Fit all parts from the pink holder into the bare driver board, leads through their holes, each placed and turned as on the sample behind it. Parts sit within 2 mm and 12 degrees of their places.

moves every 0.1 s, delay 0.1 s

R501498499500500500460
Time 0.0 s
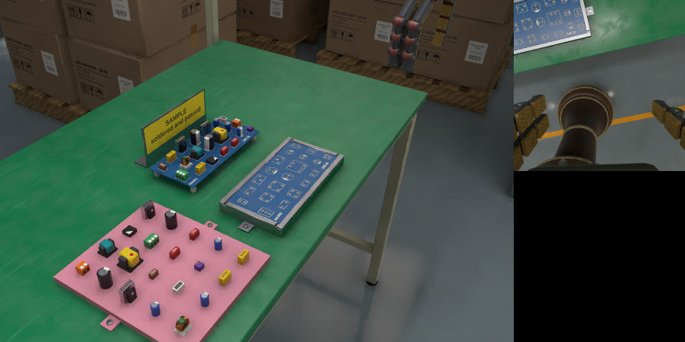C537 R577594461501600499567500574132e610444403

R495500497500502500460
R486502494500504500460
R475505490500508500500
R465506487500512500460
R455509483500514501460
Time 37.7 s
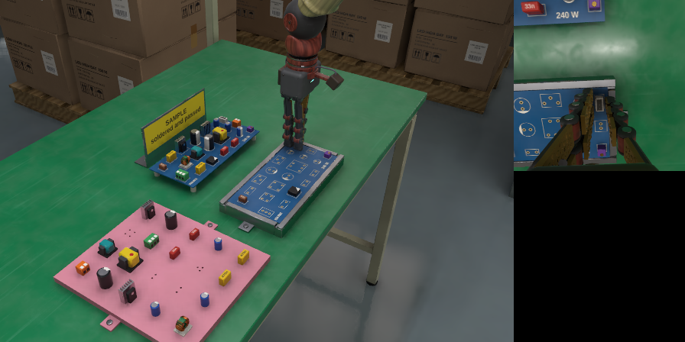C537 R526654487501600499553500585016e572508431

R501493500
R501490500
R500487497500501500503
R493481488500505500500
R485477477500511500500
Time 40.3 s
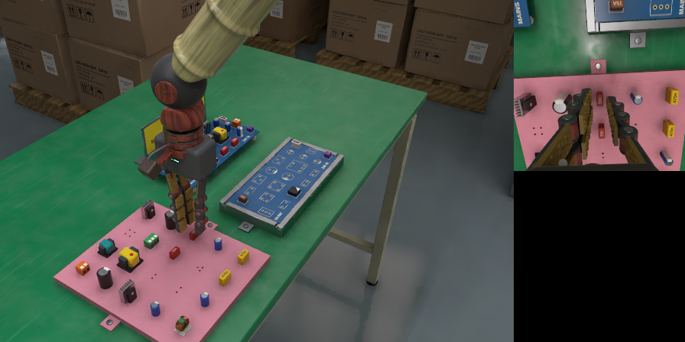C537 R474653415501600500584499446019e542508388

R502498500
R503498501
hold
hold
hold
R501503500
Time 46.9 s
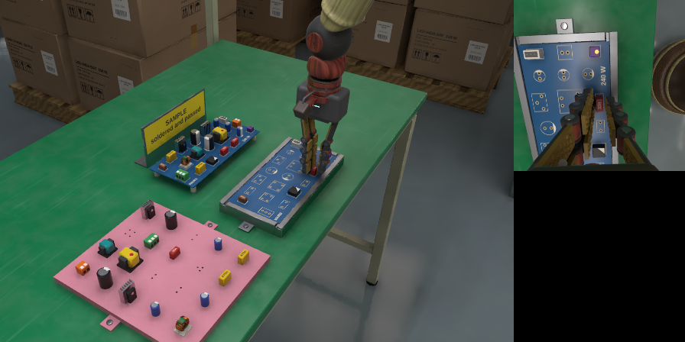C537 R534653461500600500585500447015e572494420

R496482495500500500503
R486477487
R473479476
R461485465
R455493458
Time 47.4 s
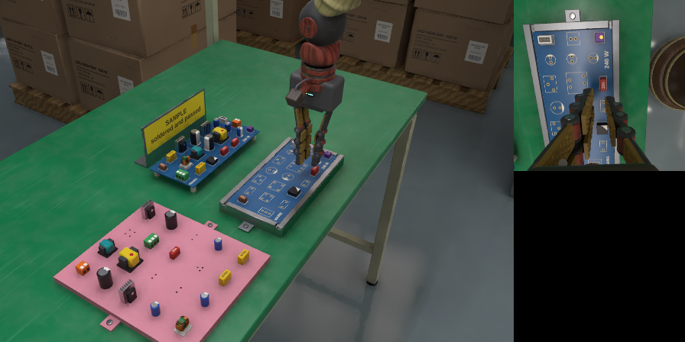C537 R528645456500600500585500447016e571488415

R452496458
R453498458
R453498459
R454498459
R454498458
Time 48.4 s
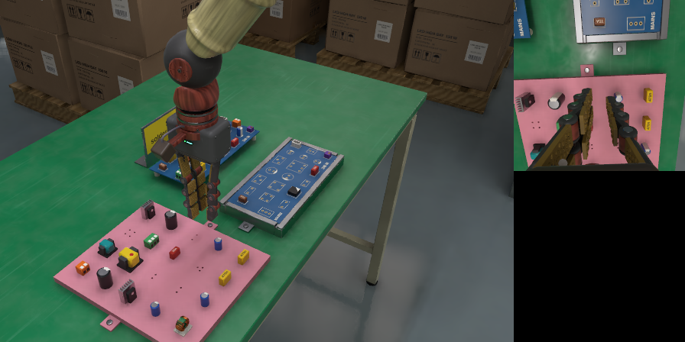C537 R478644412502600500585499447018e545498386

R479517481499500501500
R490517490
R496512496
R500505500
hold
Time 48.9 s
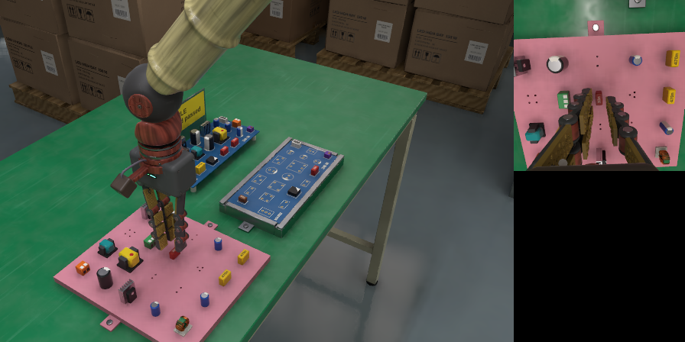C537 R467652403502600500585498447018e539509381

R502499500
hold
hold
R502503501
R502507501
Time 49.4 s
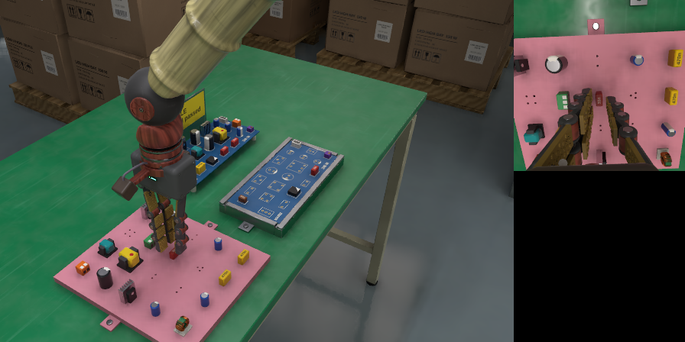C537 R467653403501600500585499447018e539510381

R502509500
R501505500500500500489
R502502500
hold
hold
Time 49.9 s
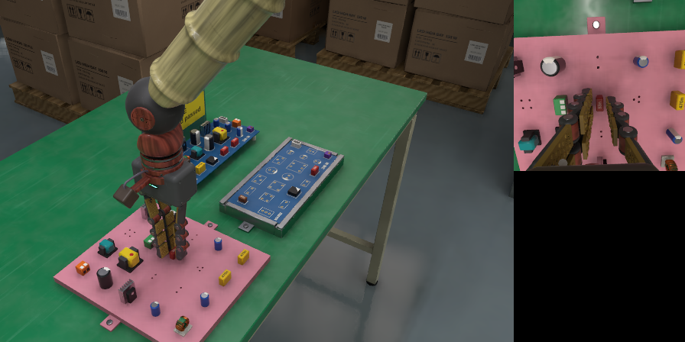C537 R467657403501600500585499447018e538513381

hold
hold
R501497499
R501493499
R501488500
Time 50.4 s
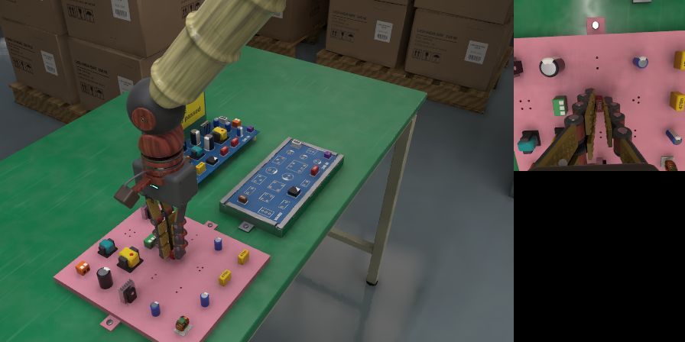C537 R467657403501600500585499447009e538513381

R502480500
R503474502
R512472509
R524475518
R538481529
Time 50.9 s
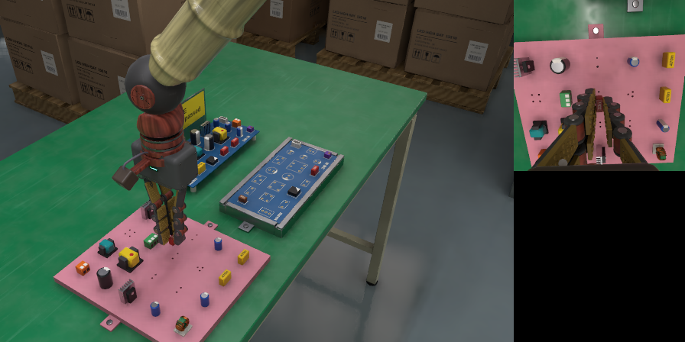C537 R469647404501600500585499447009e541504382

R548488538
R553494541
R552497541
R552499541
R553499541
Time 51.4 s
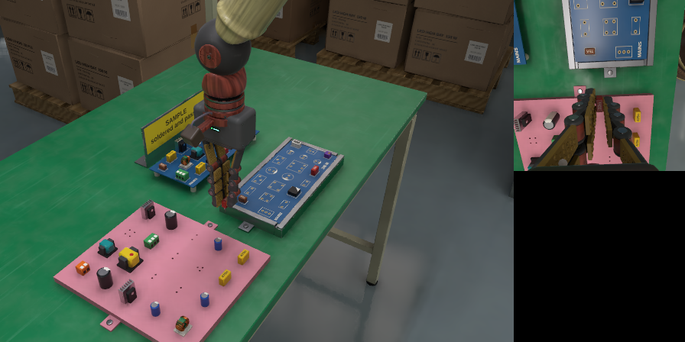C537 R492642423500600499585499447009e552492394

R553499541
R552499541
R548502538
R543507533
R532513524
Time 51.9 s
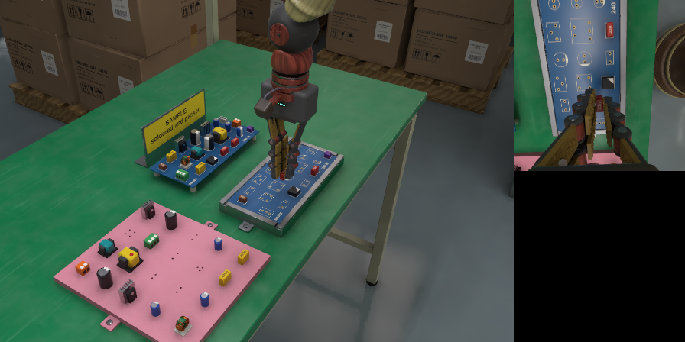C537 R519643444500600499585499447009e566487408

R522517516
R511515508
R504510503501500500500
R500503500
R500499499
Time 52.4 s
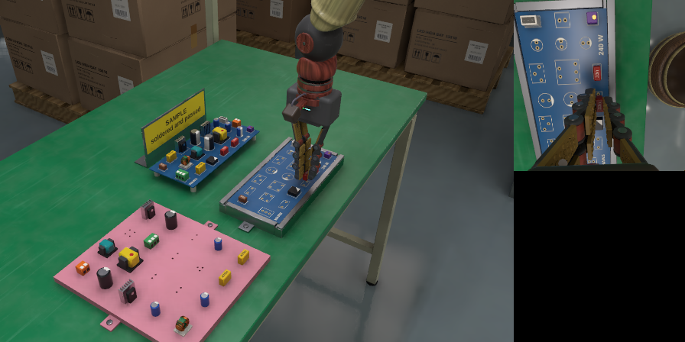C537 R529651452501600499585499447009e569492415

hold
hold
hold
R501500500
R502502500
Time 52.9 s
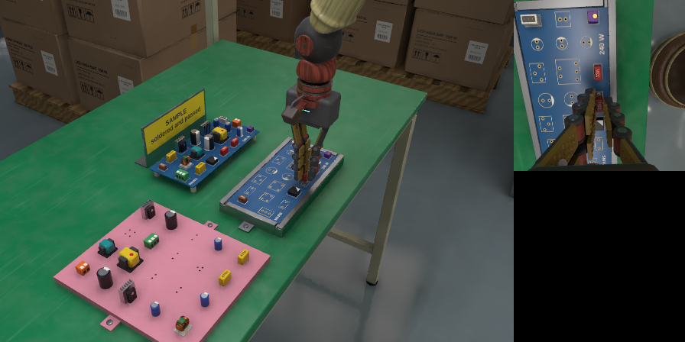C537 R528651452501600499585499447009e569492415

R502503500
R502503501
R502502500
R502501500
R501501499
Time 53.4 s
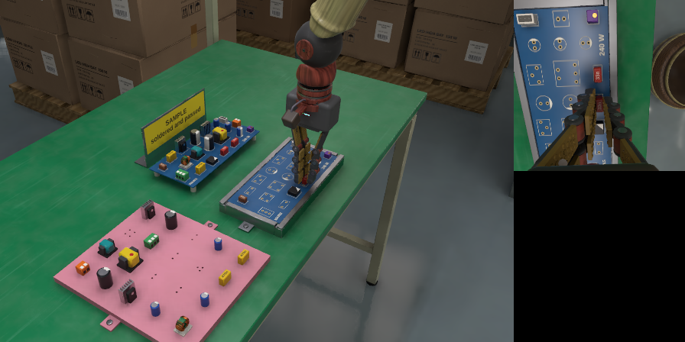C537 R529653452501600499585499447009e568494415

R501501500
R501500500
hold
hold
R502499500500500500506
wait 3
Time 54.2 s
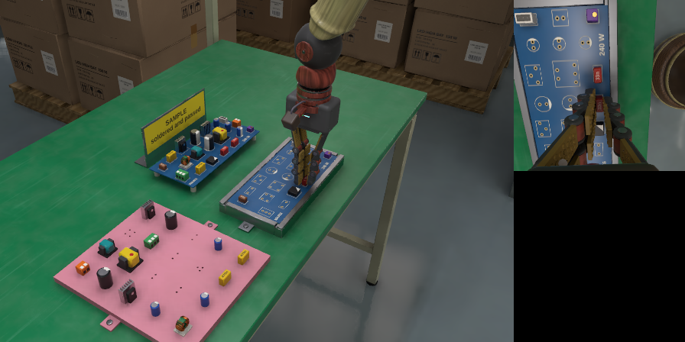C537 R529654452501600499585499447009e568494416

hold
hold
R501497500
R501494500
R501490500
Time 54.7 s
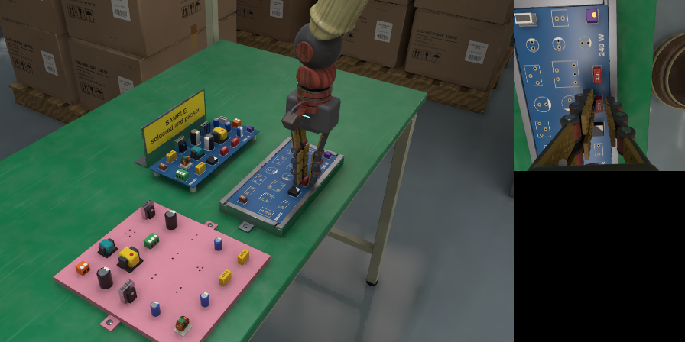C537 R529654452501600499585499447015e568494416

R501486500
R495483496500498500510
R484478490500494500500
R469479481500488500500
R456485473500483500500
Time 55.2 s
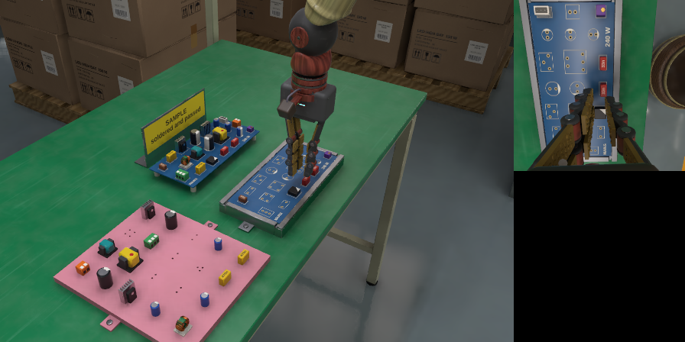C537 R524646449501600500588499452015e568489412

R449493468500478500500
R447496467500476500500
R447498468500475500500
R447498468499474500500
R447498468499474501500
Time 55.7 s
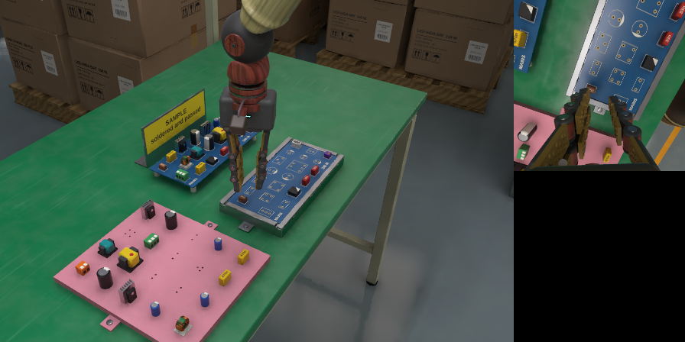C537 R496643433502600500600498491025e556492400

R447498468499474501500
R448498468500474501500
R447498468500474501500
R448498468499475501500
R448498468499475501500
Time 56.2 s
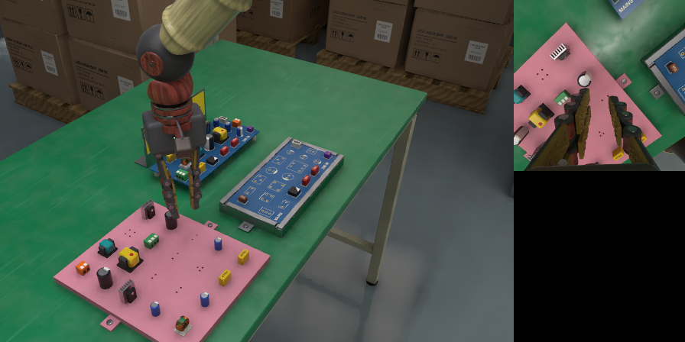C537 R467643416502600500592498538025e543504388

R448498469500475501500
R449499469500475501500
R458500473499479501500
R474501482499486502500
R486500491500492502500
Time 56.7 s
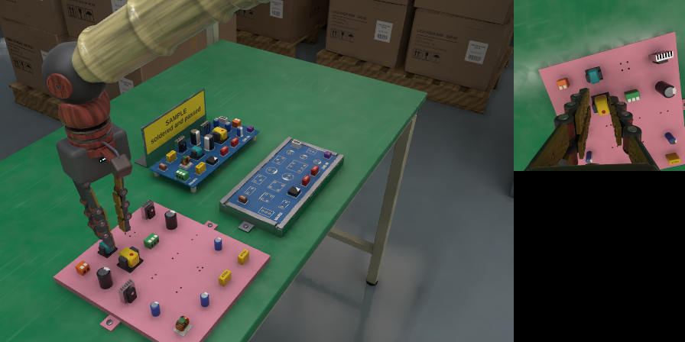C537 R441644401503600500569498573026e533526378

R491499494500495502500
R492499494500496501500
R491500493500495501500
R490501493500495500500
R493501493500495500500
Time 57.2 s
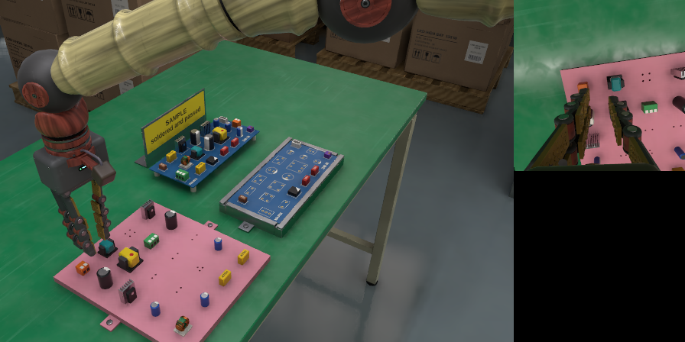C537 R434645397502600500561499580025e531537375

R501501495e503537496
R506498497500499501500e501509498
hold
hold
hold
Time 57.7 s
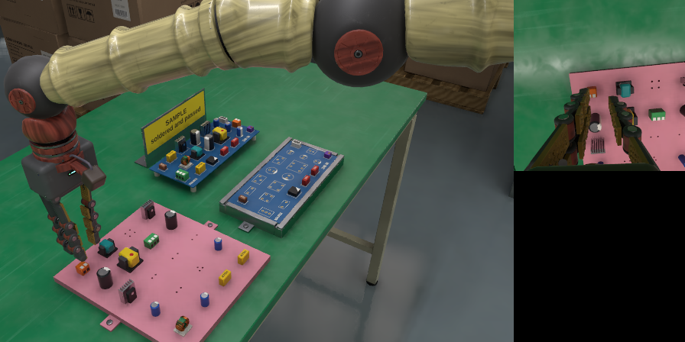C537 R431646396502600500558499582025e531549374

hold
hold
hold
Re500503500
hold
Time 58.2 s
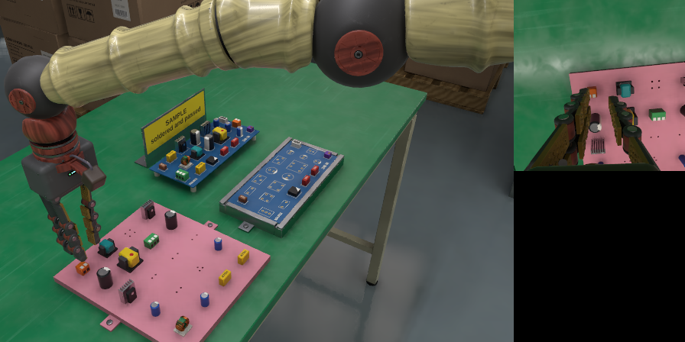C537 R431646396502600500558499582025e531549374

R508495499e499502500
Re500506501
Re500509500
Re500512500
Re500515500
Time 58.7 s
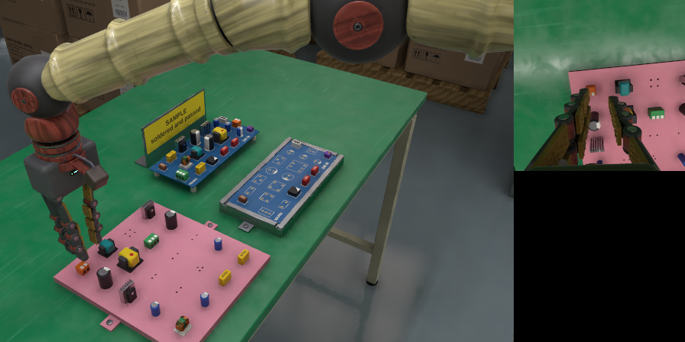C537 R432646396501600500558499582025e530542374

Re499517500
hold
hold
hold
hold
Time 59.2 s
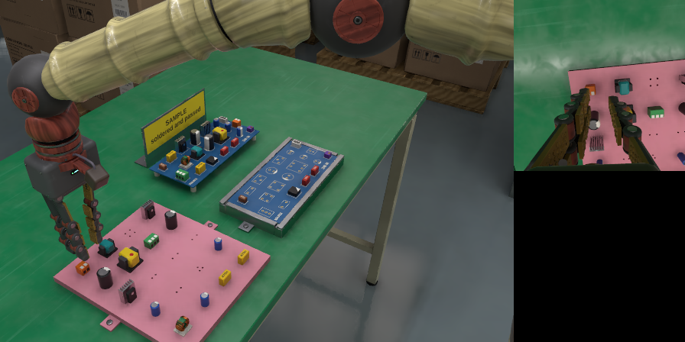C537 R432645396501600500558499582025e530540374

hold
hold
Re500519501
Re500520500
Re500521500
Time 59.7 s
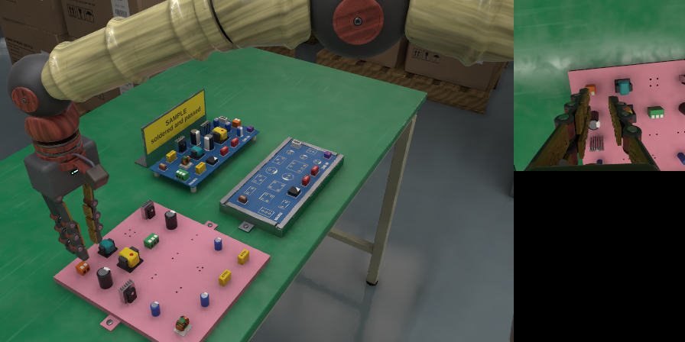C537 R432645396501600500558499582025e530541374

Re500522500
Re500522500
Re500523500
Re500524500
Re500526500
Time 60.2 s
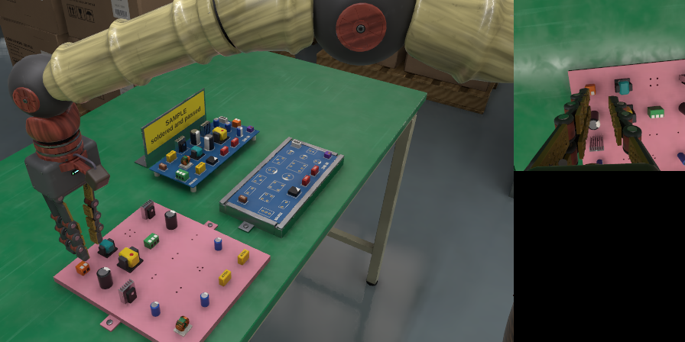C537 R433645396501600500558499582025e530542374

R503498499e500526500
Re499525500
Re499524500
Re499524501
R504499500e499524501
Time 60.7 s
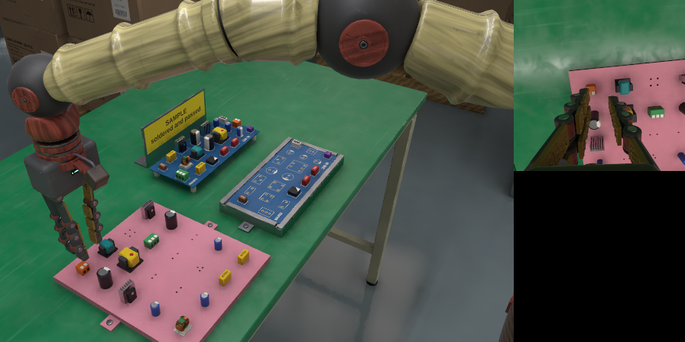C537 R433645396501600500558499582025e531546374

Re499522501
hold
R502497500
hold
hold
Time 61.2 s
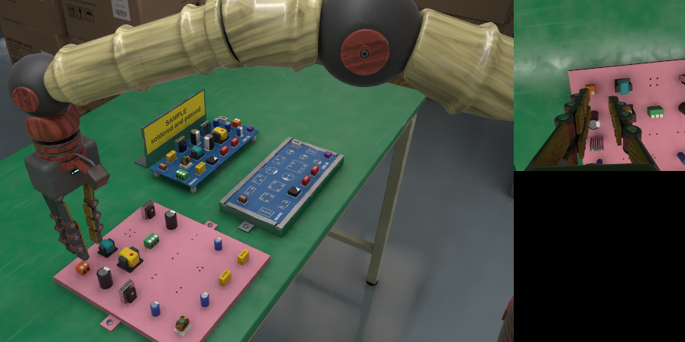C537 R433645396501600500558499582026e532548374

hold
hold
R496508496500497501500
R491516492500494501500
R494519493500495500500
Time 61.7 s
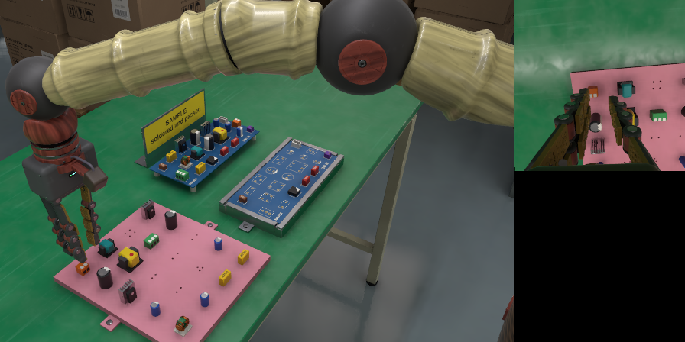C537 R431648395501600500556499583025e531551374

R500511497
R504503500
hold
hold
R505499499
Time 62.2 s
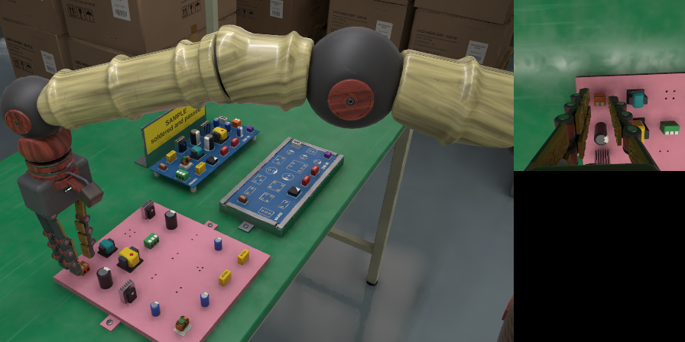C537 R429652394501600500553499585026e530561373

hold
R505499499
R505503499
R506507500
R506508500
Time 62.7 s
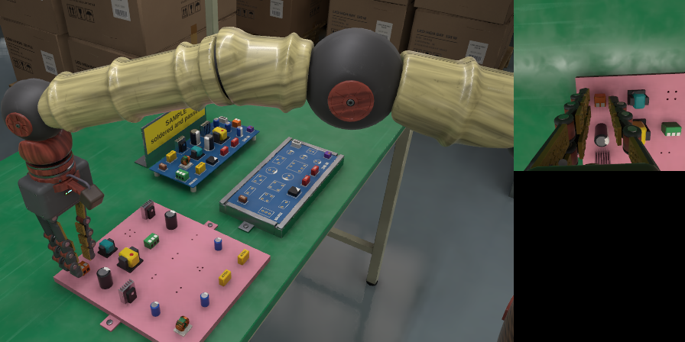C537 R429654394501600500553499585026e530561373

R505505500500500500487
R504502499
hold
R505497499
hold
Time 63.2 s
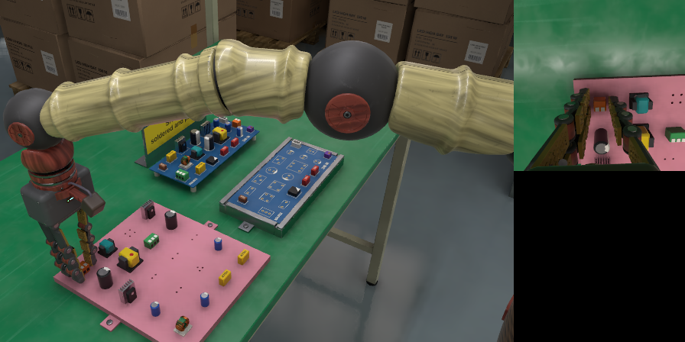C537 R429657394501600500553499585024e529565373

hold
hold
hold
R505497499
R505492499
R505486499
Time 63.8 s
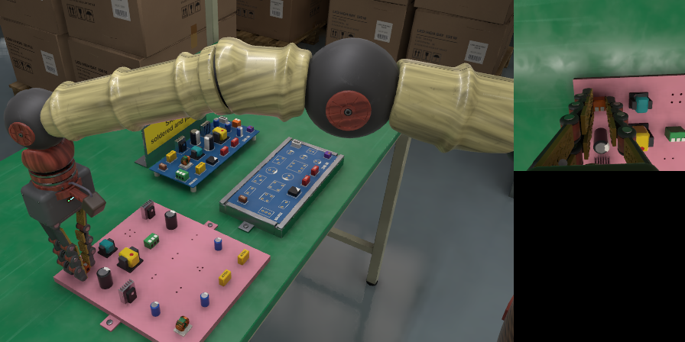C537 R429657394501600500553499585016e530564373

R505476500
R507471501
R514470508500497500500
R524474516500493500500
R536480528500488500500
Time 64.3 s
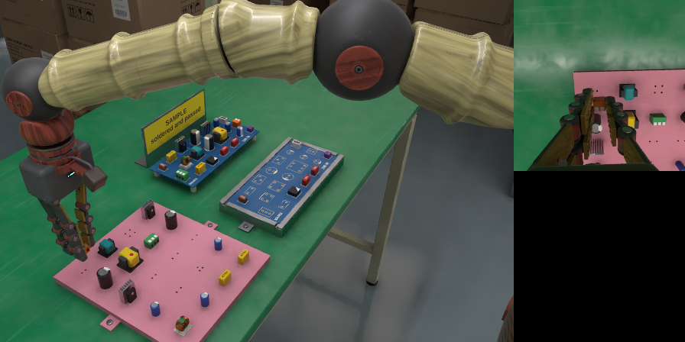C537 R432645396501600500550499586016e531552373

R545487535500484500500
R549493540500482500500
R549497540500480499500
R548498539500479499500
R548499538500479499500
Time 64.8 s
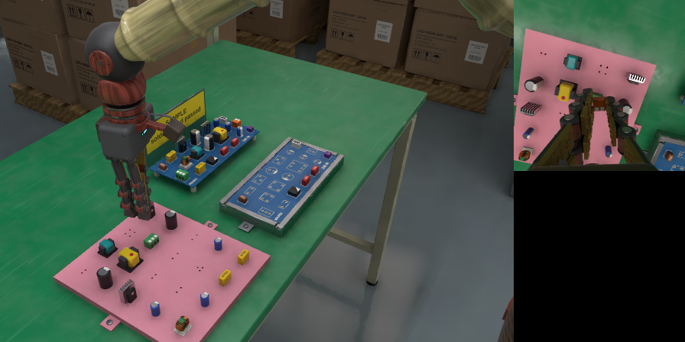C537 R455641415500600500521500598016e543524383

R548498539500479499500
R548498539501479499500
R548498540501479500500
R548498539500480500500
R548498539500480499500
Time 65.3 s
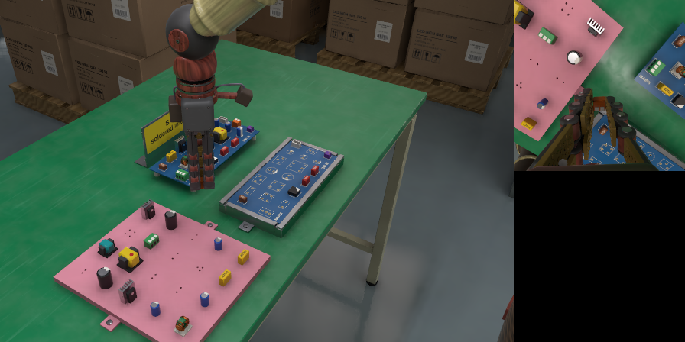C537 R480641436500600500483500599016e555512394

R548498539500479499500
R548498539501479499500
R548498540501479500500
R548499540500479500500
R548499540500479500500
